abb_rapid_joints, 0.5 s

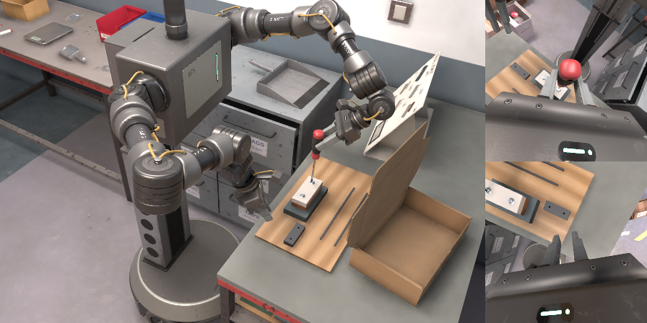R joints 104 47 -108 136 -64 -20 -36, 462 -225 148, 37 22 -90, 53 -85 1, 22. L joints 112 -1 -135 64 -40 86 -161, 511 26 242, -67 -30 -67, -42 91 1, 32. Torso joints 776. Base. Camera 813 -1037 1114, -35 66 -66, 88 47 0
T_ROB_R: MoveAbsJ [103.8,46.6,-107.5,136.3,-63.9,-19.9,-36.1], vmax, fine, tool0;
T_ROB_R: g_MoveTo 22.2;
T_ROB_L: MoveAbsJ [111.7,-0.7,-134.9,63.7,-39.6,86.0,-161.2], vmax, fine, tool0;
T_ROB_L: g_MoveTo 32.2;
Set_torso [775.5];
Set_base [0.0,0.0,0.0];

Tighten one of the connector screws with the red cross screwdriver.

T_ROB_R: MoveAbsJ [103.7,46.6,-107.5,136.2,-63.8,-19.8,-36.3], vmax, fine, tool0;
T_ROB_L: MoveAbsJ [111.6,2.8,-129.7,68.0,-42.8,79.2,-157.9], vmax, fine, tool0;
T_ROB_L: g_MoveTo 19.7;
Set_base [0.1,0.0,0.0];
